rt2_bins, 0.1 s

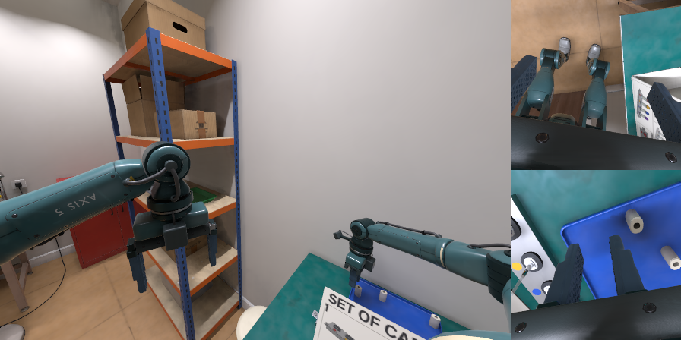R 383 -587 104, 0 1 -100, 24 -97 -1, 27. L 415 -43 372, 0 0 -100, 0 -100 0, 110. Base. Camera 112 -44 633, 86 -45 -24, -47 -88 0

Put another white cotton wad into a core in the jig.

0 129 118 120 128 128 126 192 128 128 128 128 128 128 0 128 128 128
